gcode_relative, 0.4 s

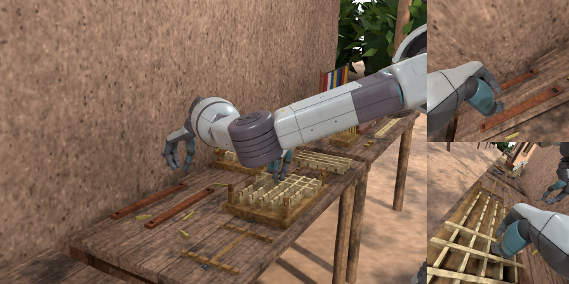R 599 -110 81, 0 4 -100, 15 99 4, 9, tips 21 37 153, 23 79 155, 9 54 93. L 849 196 173, 1 0 -100, -100 -2 -1, 22, tips 21 -37 153, 30 -79 155, 6 -79 154. Base. Camera -139 1441 754, 54 -79 -30, -83 -56 0

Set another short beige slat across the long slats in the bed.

T1 G91 G1 X0.2 Y-45.9 Z16.1 A-0.1 B-0.2 C0.5 S9.1
T2 G91 G1 X0.0 Y0.0 Z0.0 A0.0 B0.0 C0.0 S22.6
